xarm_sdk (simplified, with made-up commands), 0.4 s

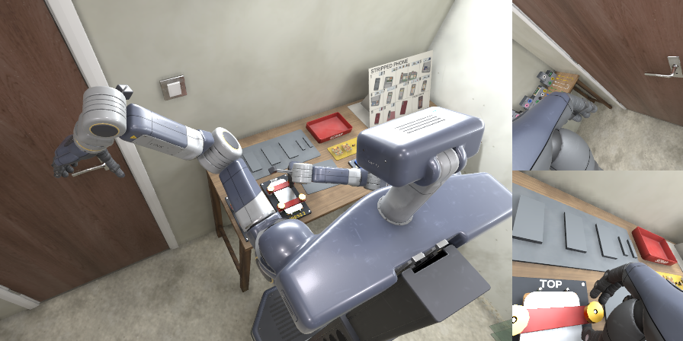R 460 -85 912, 0 0 -100, 84 -54 0, 38, tips 14 20 124, 24 73 125, 6 73 125, -10 41 62, -21 40 56. L 423 528 1367, 0 0 -100, -59 -80 0, 96, tips 15 12 123, 21 -106 124, 4 -106 125, -13 -107 122, -28 -104 102. Base. Camera -95 393 1919, 53 -29 -80, -44 -90 4
right.set_servo_cartesian([460.3, -84.7, 911.8, 179.9, 0.0, 57.6])
right.set_gripper_position(338)
right.move_thumb(14.0, 20.1, 123.8)
right.move_index(24.1, 73.4, 125.2)
right.move_middle(6.5, 73.2, 125.3)
right.move_ring(-9.9, 40.8, 62.5)
right.move_little(-21.5, 39.9, 55.7)
left.set_servo_cartesian([423.2, 528.4, 1366.6, 179.9, -0.1, -36.4])
left.set_gripper_position(850)
left.move_thumb(15.1, 12.0, 123.1)
left.move_index(21.1, -105.7, 124.2)
left.move_middle(4.0, -106.2, 125.3)
left.move_ring(-12.5, -106.9, 121.5)
left.move_little(-28.1, -104.4, 102.2)
base.move(0.0, 0.0, 0.0)

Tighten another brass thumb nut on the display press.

right.set_servo_cartesian([460.8, -77.9, 938.1, 179.9, 0.1, 77.0])
right.set_gripper_position(341)
right.move_thumb(14.8, 20.3, 124.0)
right.move_index(24.7, 73.6, 125.2)
right.move_middle(6.5, 74.0, 125.3)
right.move_ring(-9.9, 40.5, 65.5)
right.move_little(-21.5, 39.9, 57.7)
left.set_servo_cartesian([423.1, 528.3, 1366.8, 179.9, 0.0, -36.4])
base.move(-0.1, 0.1, 0.0)
